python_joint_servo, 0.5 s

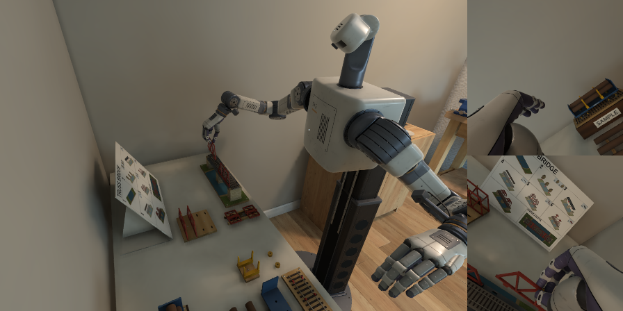R joints 1 58 7 119 59 -73 7, 477 -372 215, 1 0 -100, 96 26 1, 0, tips 16 40 124, 21 56 124, 5 55 122, -10 40 66, -22 39 59. L joints -49 5 89 142 94 -56 -25, 208 499 328, 56 14 -82, -79 -21 -58, 96, tips 15 12 123, 21 -106 124, 4 -106 125, -13 -107 122, -28 -104 102. Torso joints 780. Base. Camera 568 729 778, -16 -85 -51, -98 18 1
right.servo_j([0.012, 1.011, 0.118, 2.082, 1.035, -1.281, 0.126])
right.gripper.move(0.000)
right.move_thumb(0.016, 0.040, 0.124)
right.move_index(0.021, 0.056, 0.124)
right.move_middle(0.005, 0.055, 0.122)
right.move_ring(-0.010, 0.040, 0.066)
right.move_little(-0.022, 0.039, 0.059)
left.servo_j([-0.857, 0.089, 1.556, 2.484, 1.641, -0.984, -0.445])
left.gripper.move(0.096)
left.move_thumb(0.015, 0.012, 0.123)
left.move_index(0.021, -0.106, 0.124)
left.move_middle(0.004, -0.106, 0.125)
left.move_ring(-0.013, -0.107, 0.122)
left.move_little(-0.028, -0.104, 0.102)
torso.move(0.780)
base.move(0.000, 0.000, 0.000)

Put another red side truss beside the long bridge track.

right.servo_j([-0.059, 0.956, 0.084, 2.038, 0.960, -1.185, 0.080])
right.move_thumb(0.016, 0.046, 0.122)
right.move_index(0.021, 0.053, 0.123)
right.move_middle(0.005, 0.053, 0.121)
right.move_little(-0.021, 0.039, 0.059)
left.servo_j([-0.857, 0.089, 1.556, 2.484, 1.640, -0.984, -0.445])
